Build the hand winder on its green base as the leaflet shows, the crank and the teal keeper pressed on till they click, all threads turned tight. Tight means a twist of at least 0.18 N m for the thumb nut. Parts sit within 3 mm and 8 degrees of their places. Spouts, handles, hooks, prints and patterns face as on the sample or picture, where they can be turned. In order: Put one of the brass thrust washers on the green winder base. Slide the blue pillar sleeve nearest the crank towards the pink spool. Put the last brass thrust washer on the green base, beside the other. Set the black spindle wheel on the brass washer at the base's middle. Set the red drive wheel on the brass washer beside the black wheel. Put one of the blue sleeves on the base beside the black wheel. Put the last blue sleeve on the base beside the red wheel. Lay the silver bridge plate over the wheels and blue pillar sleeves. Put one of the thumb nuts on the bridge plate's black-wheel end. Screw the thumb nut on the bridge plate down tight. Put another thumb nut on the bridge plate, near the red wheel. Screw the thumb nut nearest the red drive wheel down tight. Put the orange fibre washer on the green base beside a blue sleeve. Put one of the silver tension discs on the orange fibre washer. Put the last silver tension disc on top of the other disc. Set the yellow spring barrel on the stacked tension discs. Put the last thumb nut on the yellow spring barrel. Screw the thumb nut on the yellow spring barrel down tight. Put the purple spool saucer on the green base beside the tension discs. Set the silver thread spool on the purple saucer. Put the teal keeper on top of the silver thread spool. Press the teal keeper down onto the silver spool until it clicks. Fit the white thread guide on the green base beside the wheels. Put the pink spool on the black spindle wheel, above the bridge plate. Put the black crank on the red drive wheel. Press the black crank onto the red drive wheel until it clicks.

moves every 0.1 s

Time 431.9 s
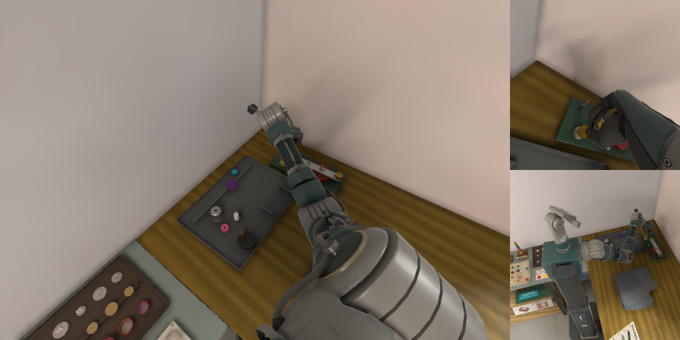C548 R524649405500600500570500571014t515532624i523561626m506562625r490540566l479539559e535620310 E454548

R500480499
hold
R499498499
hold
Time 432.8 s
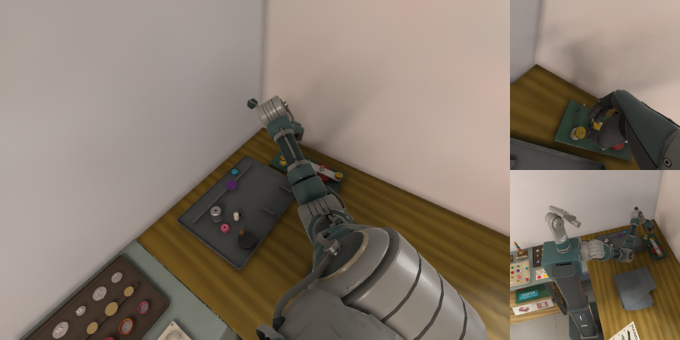C548 R524644405500600500571500571018t515530624i524565626m506560624r490540566l479539559e535619312 E454548

Rt500463500i495537499m500482461
Rt500466497i495531496m500490463
Ri494517496m501500474
Ri495507497m501501487
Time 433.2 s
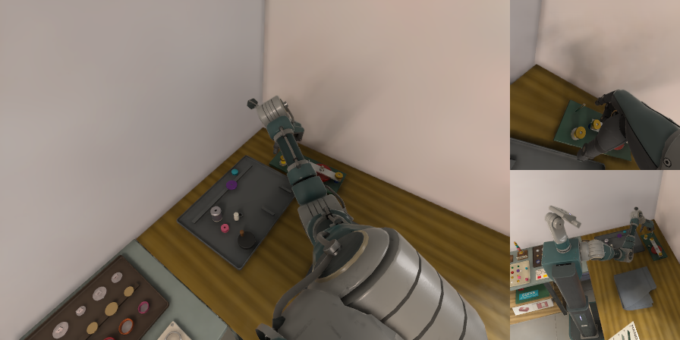C548 R524644405500600500571500571067t515491624i518604625m506543581r490540566l479539559e535619312 E454548

Ri497502499m501500493
hold
R495499496500497500500t500505501i500497501m500500499
R488499491500492500500t500511501i500491501
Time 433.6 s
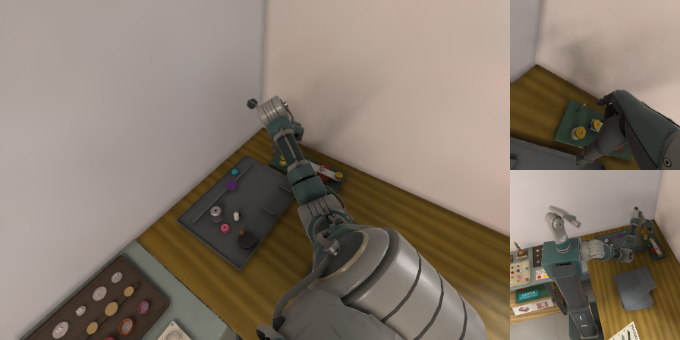C548 R523644405500600500570500571070t515488623i515603625m507543574r490540566l479539559e535619311 E454548

R480499487500487500500t500513501i500488501
R475499484501483499500t500511499
R472499482500481499500t500510493i500496498
R471499481500480500500t500512486i499494491
